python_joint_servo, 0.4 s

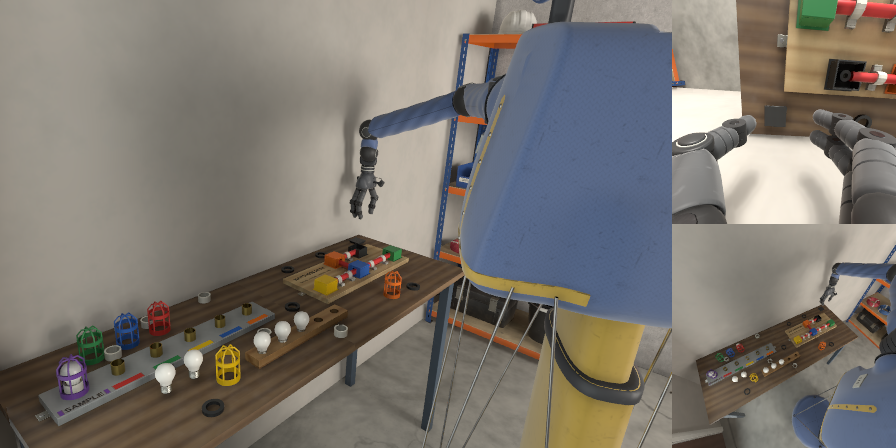R joints 88 85 -110 74 -69 7 16, 533 -927 163, 0 2 -100, 44 90 1, 74, tips 0 -49 177, 15 47 178, -15 47 178. Torso joints 911. Base. Camera 239 964 744, 21 -92 -32, -97 -23 5
arm.servo_j([1.536, 1.483, -1.926, 1.283, -1.196, 0.115, 0.279])
arm.gripper.move(0.074)
arm.move_thumb(0.000, -0.049, 0.177)
arm.move_index(0.015, 0.047, 0.178)
arm.move_middle(-0.015, 0.047, 0.178)
torso.move(0.911)
base.move(0.000, 0.000, 0.000)

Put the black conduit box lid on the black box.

arm.servo_j([1.535, 1.414, -1.990, 1.157, -1.143, 0.163, 0.240])
arm.gripper.move(0.075)
arm.move_index(0.015, 0.048, 0.178)
